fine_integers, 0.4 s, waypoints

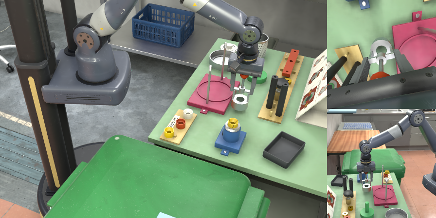R 591 -149 944, 0 1 -100, -97 26 1, 56. Base. Camera 387 -1291 1768, -4 78 -63, 100 6 0
59070,-14879,94428,-19086,24928,143,5562,0,0,0

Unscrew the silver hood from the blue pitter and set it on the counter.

59070,-14879,92428,-19599,24502,135,4462,-28,5,-1
